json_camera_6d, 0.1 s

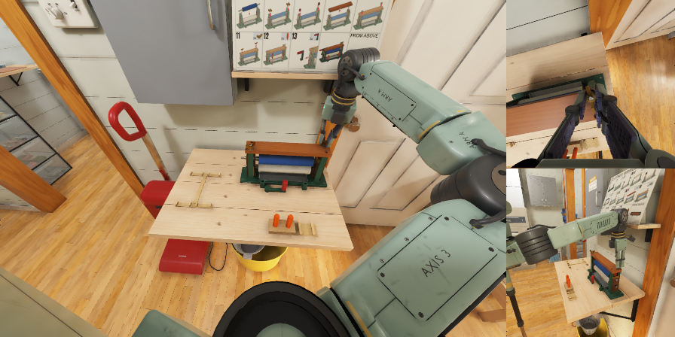R 263 -106 616, 1 63 78, 95 23 -20, 15. Base. Head 21 43. Camera 538, 0 -73 -69
{"arm": {"position": [0.263, -0.106, 0.616], "rotation": [0.307, -0.744, 0.593, 0.952, 0.235, -0.197], "gripper": 0.015}, "base": [0.000, 0.000, 0.000], "head": [0.369, 0.758]}

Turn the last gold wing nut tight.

{"arm": {"position": [0.263, -0.106, 0.616], "rotation": [0.733, -0.532, 0.423, 0.680, 0.567, -0.464], "gripper": 0.012}, "base": [0.000, 0.000, 0.000], "head": [0.367, 0.756]}
